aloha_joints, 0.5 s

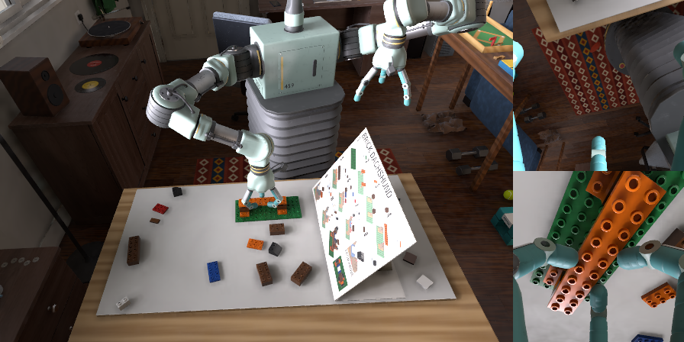R joints 103 47 -126 123 -120 74 -112, 409 -241 56, 3 0 -100, 97 -23 3, 40, tips 0 -29 133, 23 14 133, -24 14 132. L joints 121 43 -84 124 -99 123 -48, 341 176 353, 0 0 -100, 0 -100 0, 142, tips 0 82 147, 71 -41 147, -71 -41 147. Torso joints 353. Base. Camera 1138 -413 906, -71 16 -68, 26 96 -5
[2.105, 0.752, -1.467, 2.159, -1.724, 2.142, -0.836, 1.00, 0.000, 0.082, 0.147, 0.071, -0.041, 0.147, -0.071, -0.041, 0.147, 1.798, 0.825, -2.205, 2.142, -2.095, 1.286, -1.955, 0.28, 0.000, -0.029, 0.133, 0.023, 0.014, 0.133, -0.024, 0.014, 0.132, 0.353, 0.000, 0.000, 0.000]

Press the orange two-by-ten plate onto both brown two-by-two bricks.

[2.105, 0.751, -1.468, 2.158, -1.724, 2.142, -0.837, 1.00, 0.000, 0.082, 0.147, 0.071, -0.041, 0.147, -0.071, -0.041, 0.147, 1.781, 0.821, -2.207, 2.135, -2.107, 1.276, -1.947, 0.27, 0.000, -0.027, 0.133, 0.024, 0.013, 0.133, -0.024, 0.013, 0.132, 0.353, 0.000, 0.000, 0.000]
